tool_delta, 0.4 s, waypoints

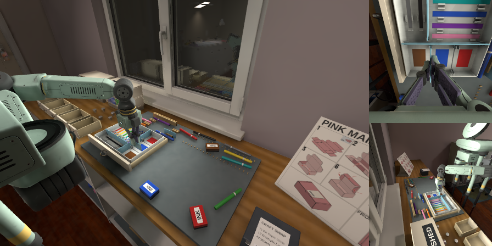R -224 476 593, 1 100 0, 61 0 80, 2. Base. Camera 563, 0 54 84, 100 0 0

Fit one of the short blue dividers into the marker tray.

R498501517500500500498 B500500500
